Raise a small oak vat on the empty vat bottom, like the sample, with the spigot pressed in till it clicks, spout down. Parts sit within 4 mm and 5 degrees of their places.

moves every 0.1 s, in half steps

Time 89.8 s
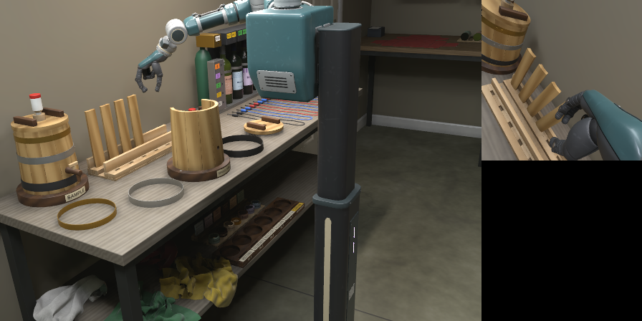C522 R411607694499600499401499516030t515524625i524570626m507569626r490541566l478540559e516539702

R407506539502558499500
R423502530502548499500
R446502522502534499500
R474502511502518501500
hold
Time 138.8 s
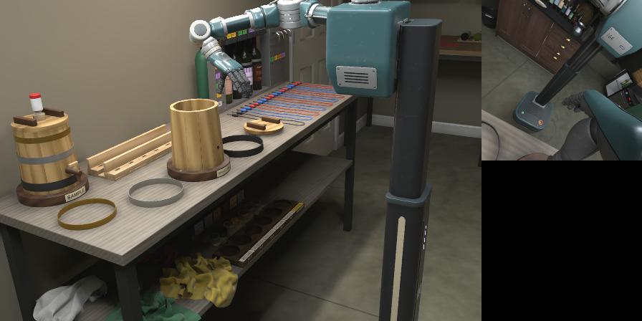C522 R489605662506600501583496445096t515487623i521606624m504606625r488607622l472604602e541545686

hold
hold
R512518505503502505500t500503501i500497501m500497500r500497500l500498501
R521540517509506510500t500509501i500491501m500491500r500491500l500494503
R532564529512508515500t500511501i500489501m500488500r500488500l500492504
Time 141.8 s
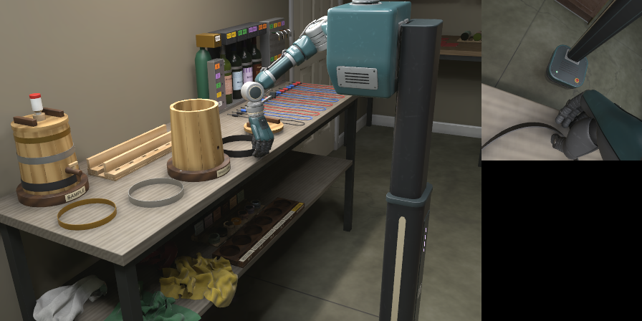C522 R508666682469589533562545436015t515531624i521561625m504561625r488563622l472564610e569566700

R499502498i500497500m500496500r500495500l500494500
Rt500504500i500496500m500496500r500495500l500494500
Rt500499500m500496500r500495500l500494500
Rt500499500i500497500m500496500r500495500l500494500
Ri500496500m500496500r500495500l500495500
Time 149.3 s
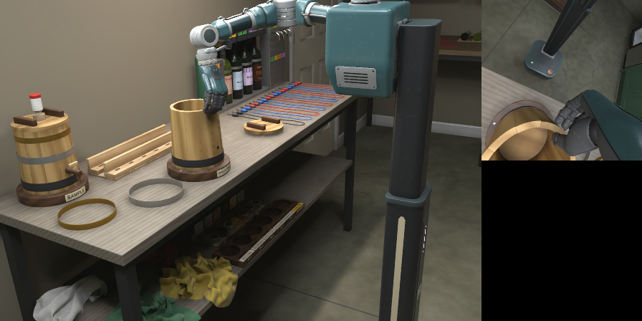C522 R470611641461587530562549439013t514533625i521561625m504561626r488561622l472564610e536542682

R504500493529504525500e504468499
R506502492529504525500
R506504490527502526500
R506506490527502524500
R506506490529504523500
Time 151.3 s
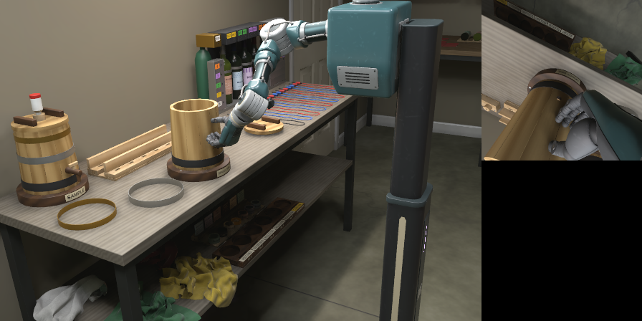C522 R473631638430507572504600495026t514523625i521564625m504564625r488565622l472568610e526563669

R502564499t501505499i500501500m500501500r500501500l500500499e511558493
R502560499t501509499e515560494
R501560498t501516498i500501500r500501500l500501500e517558493
R502562499t501514497e518556491
R501556498498500499500t500507499i500497500m500497500r500497500l500498500e523556492
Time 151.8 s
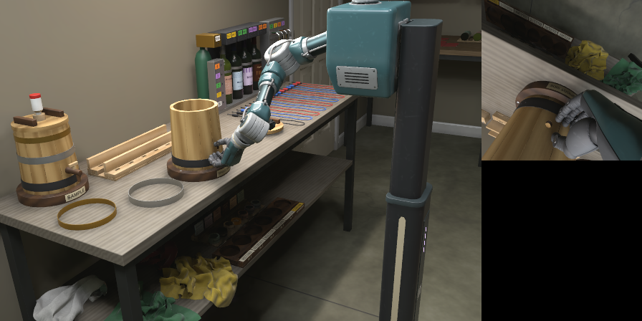C522 R473648637431507572505600495016t516533623i521564625m504564625r488566622l472568609e530579666

R503540497491500490500t500501500i500499500m500499500r500496500l500496500e521536503
R503520495483500482500t500504499i500499500m500501500
R501504496475500477500t501512496i500494498m500498499
R500496494473500476500t501515495i500491497m500496499
R500492494473500476500
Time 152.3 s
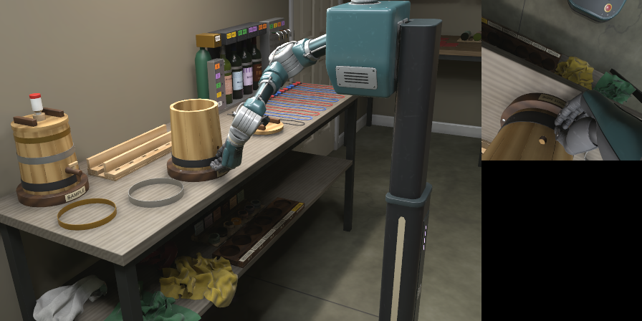C522 R474652636434532568522595477000t516545620i521556623m504559624r488562622l472564609e534582670

R500492494473500476500t499489504i500504502m500501502
R501494496473500474500t499492503i500503501m500502501
R501494496473500476500t499489504i500504502m500502501
R499500498478500481500
R499508498486500487500t500496501
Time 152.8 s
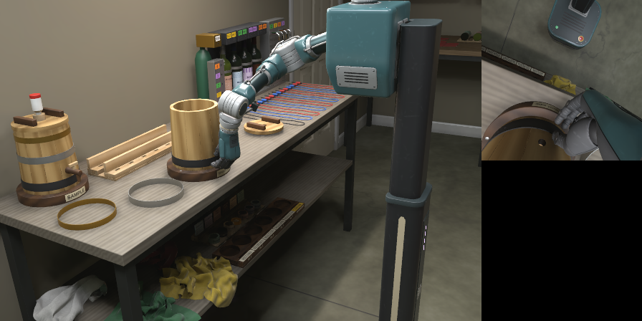C522 R474653635444560558541580457011t515535624i521561625m504561625r488562622l472564609e537579675

R499516498494500493500
R499520498t500498500
R500522500t500498500
R497524505t499500500
R496522507t499503500
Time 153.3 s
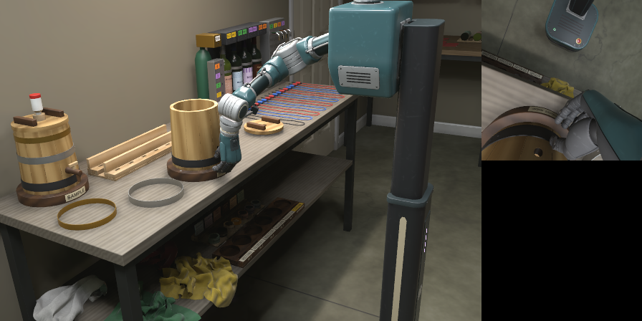C522 R475656634444561557542579456020t515526625i521561626m504561625r488562622l472564609e537581674

Rt499507499
Rt499509499
R490514511t499511498
Rt499513498
Rt499514498
R492514508t499515497
R497506503t499516497
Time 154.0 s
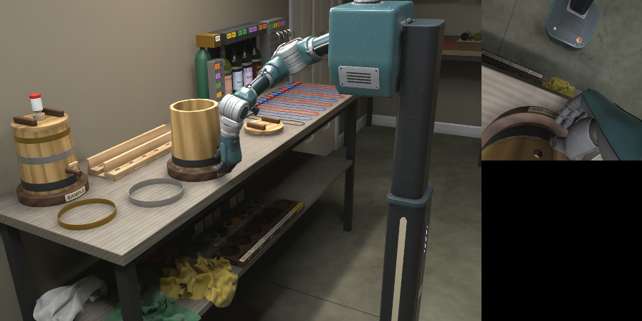C522 R475656634444560557541580457019t515527626i521561626m504561625r488562622l472564609e537581674

R503494497t499516496
R511482487497500495500t500516496
R521470476494500493500t500514496
R529452468492500492500t500498500
R534444464489500488500t500492502e497474511
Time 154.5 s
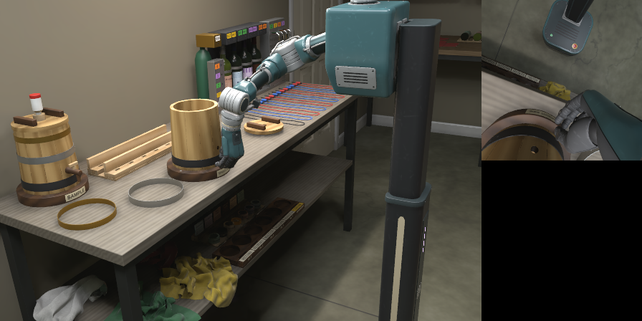C522 R479649630447565555545576453003t515542622i521561626m504561625r488562622l472564609e537578676

R527452470489500490500t500491502
R517466479492500494500
R507484488
R502496493499500498500
R501500496
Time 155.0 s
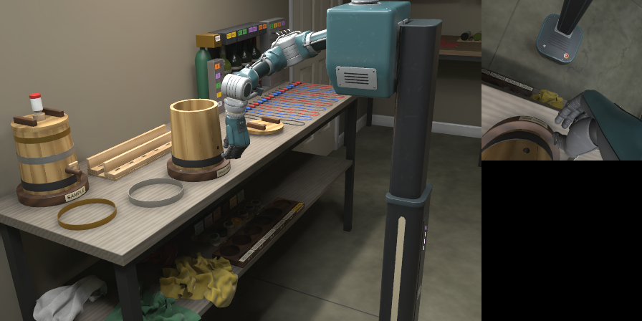C522 R483642626451571550549571449012t514534624i521561626m504561625r488562622l472564609e537575677

hold
B500501500
Rt501499500 B500508500
B501520499
B501534498
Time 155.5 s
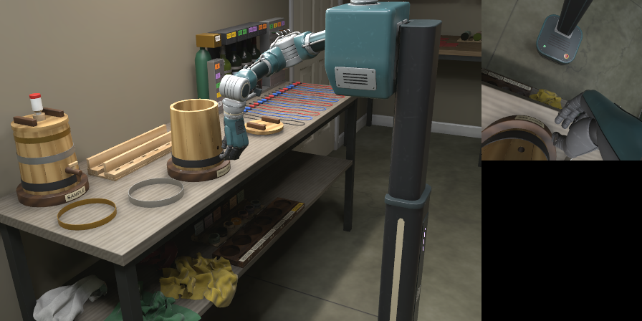C522 R481642622451571550549571449013t515533624i521561626m504561625r488562622l472564609e535575674

B502546498
B502553499
B502554498
B501550498
B501543498
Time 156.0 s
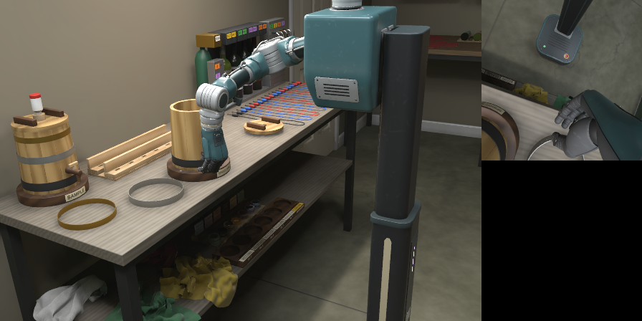C522 R466642598451571551549571449013t515533624i521561626m504561625r488562622l472564609e521575651

B501532499
B501518499
hold
hold
hold
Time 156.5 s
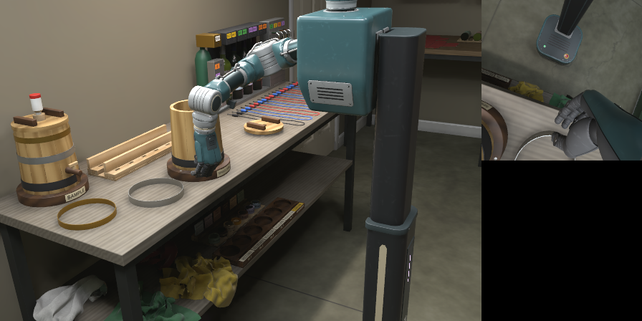C522 R463642594451571551549571448013t515533624i521561626m504561625r488562622l472564609e516575644

hold
hold
hold
hold
hold
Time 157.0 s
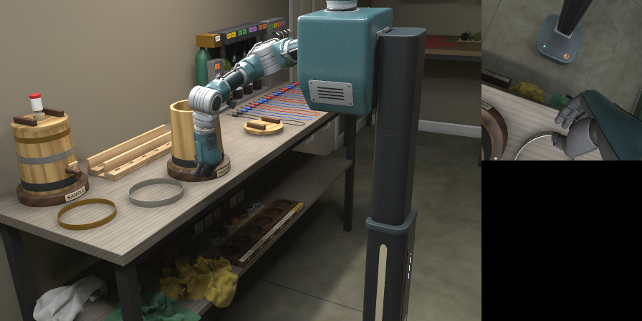C522 R462642594451571551549571449013t515533624i521561626m504561625r488562622l472564609e516575644

hold
hold
R482510494492500492500t500497500i500503500m500503500r500503500l500503500
R458522490481500484500
R437534488473498476500m500503500
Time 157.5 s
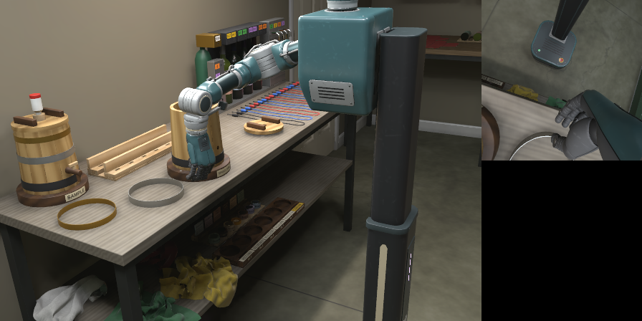C522 R457646592458579544554561443018t515530624i521563626m504564625r488564622l472566609e515576642

R427542488470498471500
R433538489470498473500
R450530490476500481500
R474516494487500491500
hold
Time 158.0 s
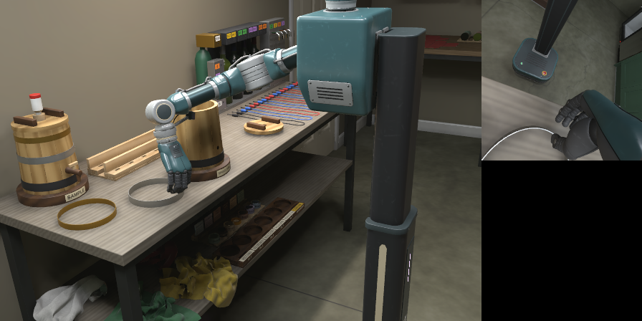C522 R444654589474593526565537433019t515530624i521564626m504565625r488565622l472567609e507582628

R502498499500500500500
R502500499
hold
hold
hold
R491510496
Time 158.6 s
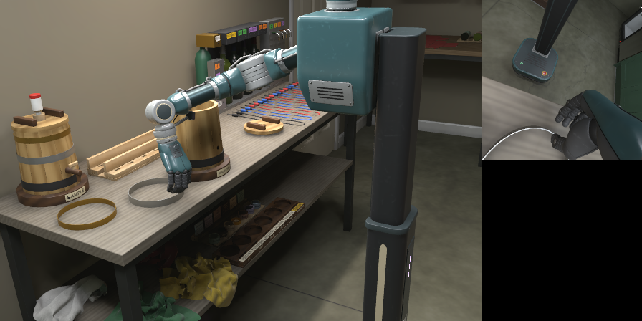C522 R443654590474593526564537433019t515530624i521564626m504565625r488565622l472567609e507582628

R481524497
R485536498
R495540497
R501540498
R504534499
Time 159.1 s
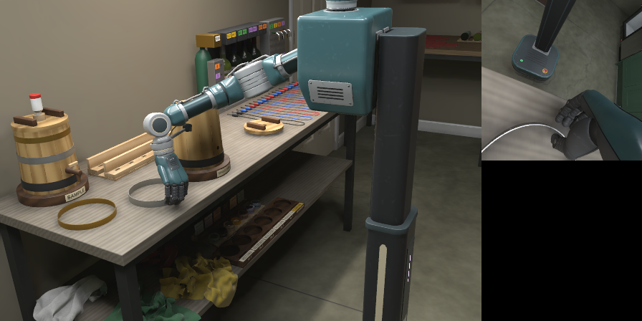C522 R441664589474593526565537433019t515530624i521564626m504565625r488565622l472567609e505586621

R502520499
hold
Ri500502500
Ri500503500
Rt500502500i500499500m500498500r500497500l500497500
Rt500504501i500498501m500496501r500494500l500495500
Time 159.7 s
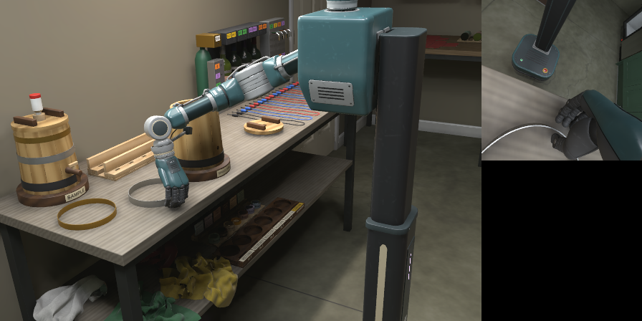C522 R441666589474593526564537433017t515531624i521562625m504563625r488563622l472565609e505587620

Rl500495500
Rt500504500i500497500m500495500r500494500l501495500
Rt500506500i500496501m500494500r500494500l501495500
Rt500506500m500494500r500494500l500495500
Rt500500499i500496500m500495500r500494500l500495500
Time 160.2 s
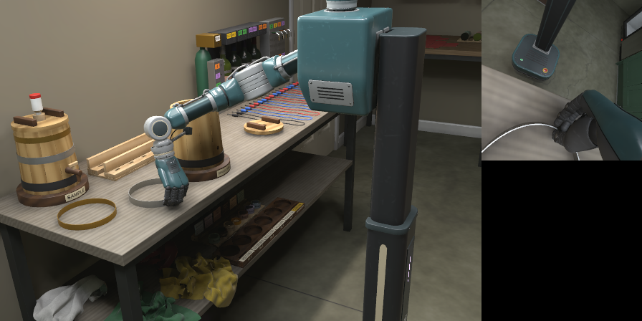C522 R441666589474593526564537433003t515537625i521556626m504555626r488554622l472557609e505587620

Rt500502499i500496499m500499499r500495500l500494500
Rt500506498m500499499
Rt501512497i499495498m500498499
R503496497t501515495i499493497m500497498
R503486497
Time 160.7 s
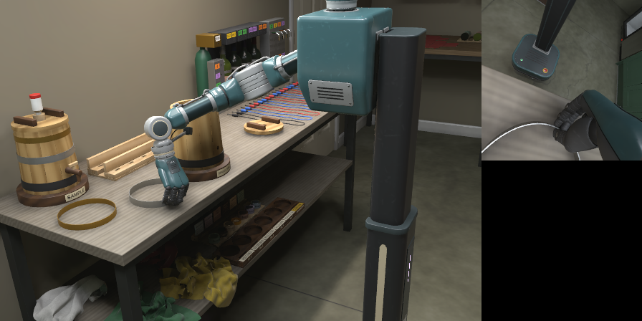C522 R441666589474593526564537433000t515540624i521554625m504554625r488550622l472552609e505587620

R501474498i500492497m500496498l500499500
R499460498
R500446500e494472518
R502424499e494460526
R504406501
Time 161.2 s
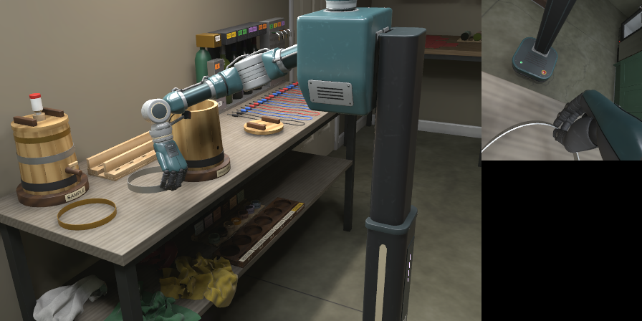C522 R441651590474593526564537433000t515540624i521554625m504554625r488550622l472551609e505581625

R507396504
R508394506
R508394506
R508396506e497446521
R506396507
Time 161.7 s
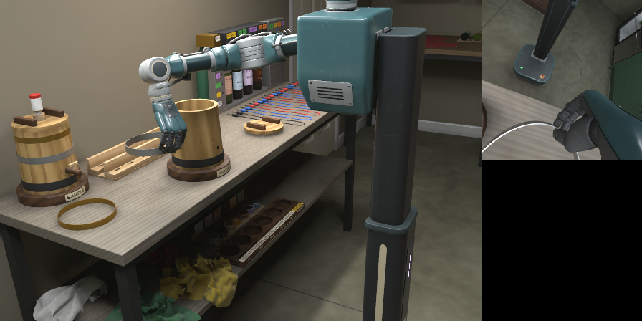C522 R443622592474593527564537433000t515539624i521554625m504554625r488550622l472551609e506568634

R509396510
R515400517
R525410531
R539434554e535468547
R552460571e551478559
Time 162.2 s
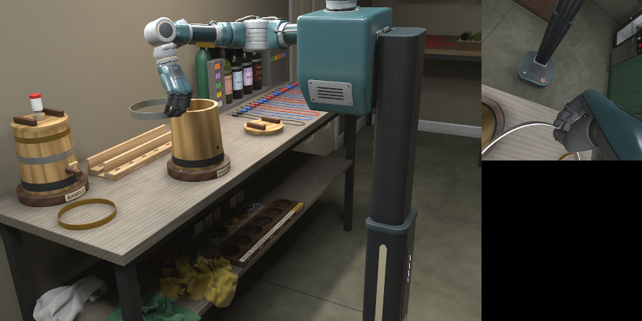C522 R449600602474593527564538433000t515540624i521554625m504554625r488550622l472551609e510557642

R557482582
R559494584
R559500584
R559500582
R557498582e574494545
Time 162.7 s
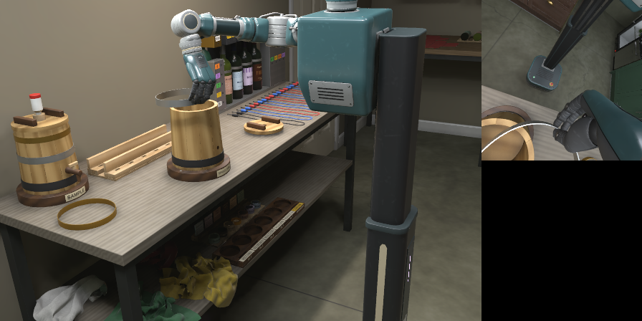C522 R465599626474593527564537433000t515539624i521554625m504554625r488550622l472551609e529557658

R556498578
R546498564
R532500543
R515498519
R505498503
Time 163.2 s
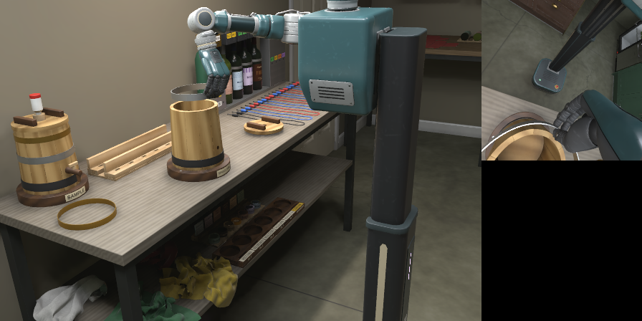C522 R474599639474593526564537433000t515539624i521554625m504554625r488550622l472551609e542556665

hold
hold
hold
R494512500498498501500
R486524502494496502500
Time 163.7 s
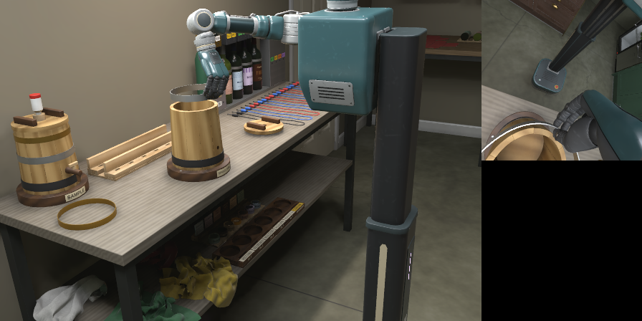C522 R472601640474593525565536433000t515539624i521554625m504554625r488550622l472551609e542556665

R485532500
R489530499499498502500
R497530497501498504500
R501528496
R501524498503500503500
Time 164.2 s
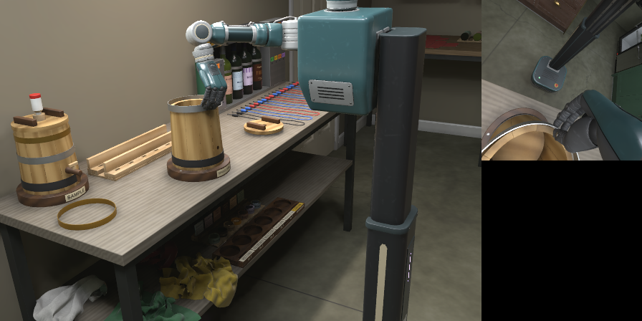C522 R470609640472593523566536434000t515539624i521554625m504554625r488550622l472551609e541561665

R498520501503500503500
R498510501503500503500
hold
hold
R496506501
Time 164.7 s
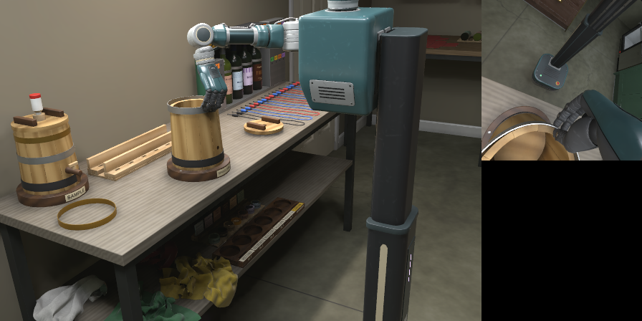C522 R470610640470592524565538434000t515540624i521554625m504554625r488550622l472551609e542562665

R495506503
R495506503
R495506503t501509497i499494498
Rt500503499i500498499m500498499
R495506503t500499500i500500499m500501500l500501500
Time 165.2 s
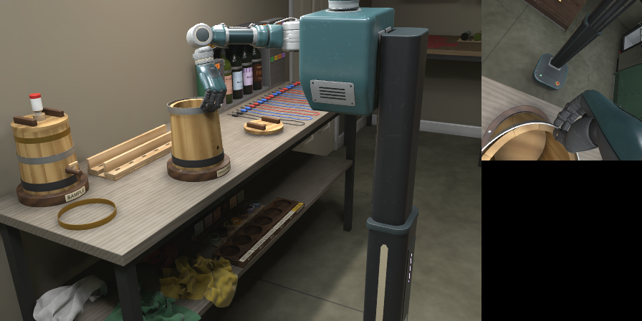C522 R470611640470592524565538434001t515539624i521556626m504555625r488550622l472551609e541562664

Rt500498500i500501500r500502500l500502500
R497504503t500498500i500501500m500501500r500503500l500503500
Rt500498500i500501500m500500499r500503500l500503500
Rt500496500i500502499m500502499r500504500l500504500
Rt500495500
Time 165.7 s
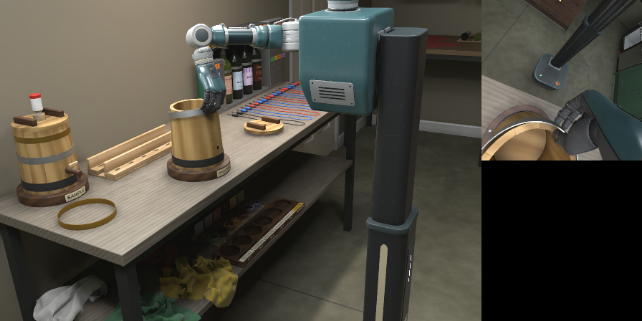C522 R469611641470592524565538434009t515536624i522560625m503560625r488554622l472555609e541562664

hold
Rt500497500
R500500500502500501500t500501500
R501500498513502509500m501498500
R503502497524502519500i500498500
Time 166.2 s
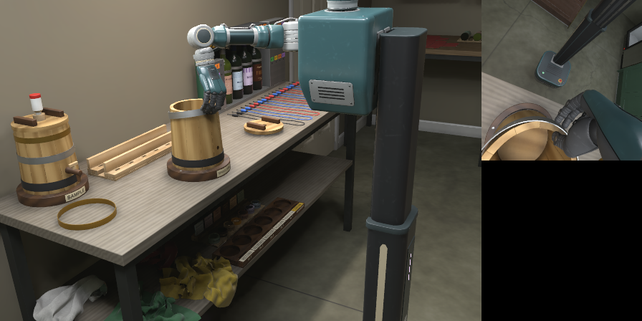C522 R469611641466589529563545436013t515534624i522561625m504562625r488555622l472557609e542562665

R503504497527502524500e528492511
R502504499529502525500i500497500m500496499
R500504500529502525500
R501506498529502525500i500497499m500495498
R501506498529502525500m500494498
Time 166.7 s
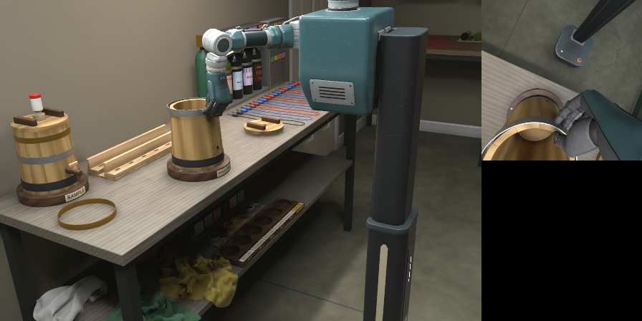C522 R470612640448569550549572451011t515534624i522560625m504562625r488555622l472557609e548561667

R501506498529502525500
R501506498528502528500
R501506498528502528500t500498500i500500499m500497499r500504500l500504500
R500506500529502525500i499501500r500508500l500507500
R500504500529502525500t500498500i499502500m500498500l500507500
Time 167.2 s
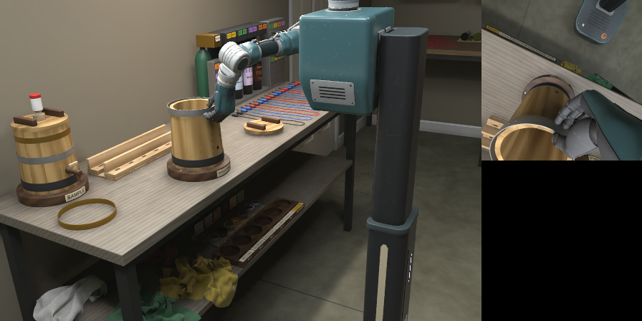C522 R471612639435541564529591471013t515532624i521560625m503561624r488561622l472561609e550564667

R500506500530504527500i499502501m501499501l500505500
R500506500530504527500i500502500
R500508500529502525500
R500510500527502524500i500501500m500500501
R500522500519502516500m500501502
